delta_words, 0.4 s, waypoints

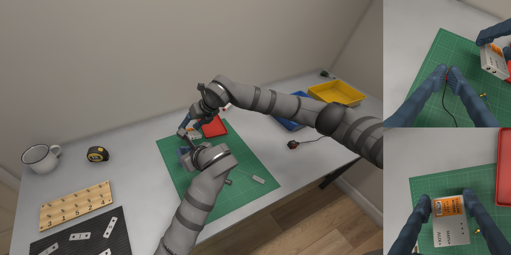R -3 569 523, -39 90 20, 86 27 44, 53. L -29 564 400, -39 69 61, 79 -8 60, 2. Camera 1458, 1 73 68, 100 -1 0

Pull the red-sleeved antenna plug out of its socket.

R right 79 down 3 away 93 tipaway 18 ccw 6 tipright 3 close 12 L left 27 down 53 away 19 tipnear 6 ccw 2 tipleft 1 close 1
